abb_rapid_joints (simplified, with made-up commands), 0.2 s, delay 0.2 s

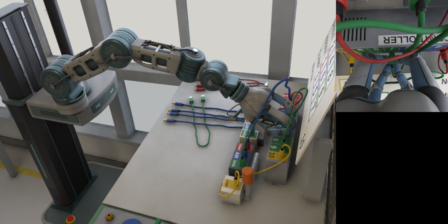R joints 51 -56 57 55 3 12 -41, 896 -82 980, 83 2 -56, 39 69 61, 7, tips 0 -18 156, 19 0 157, 0 8 154, -8 0 155. Torso joints 579. Base. Camera 938 -900 1634, -37 72 -59, 92 38 -12
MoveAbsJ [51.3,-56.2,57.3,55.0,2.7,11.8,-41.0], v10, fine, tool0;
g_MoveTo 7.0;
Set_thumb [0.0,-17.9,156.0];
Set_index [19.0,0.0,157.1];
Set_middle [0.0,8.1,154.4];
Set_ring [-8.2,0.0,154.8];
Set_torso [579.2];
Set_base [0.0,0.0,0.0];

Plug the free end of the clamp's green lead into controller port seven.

MoveAbsJ [51.6,-56.5,59.5,55.2,2.5,8.1,-40.6], v50, fine, tool0;
g_MoveTo 0.0;
Set_thumb [0.0,7.2,140.6];
Set_index [-20.3,0.0,128.3];
Set_middle [0.0,-23.5,128.6];
Set_ring [24.4,0.0,127.9];
Set_base [0.2,0.0,0.0];
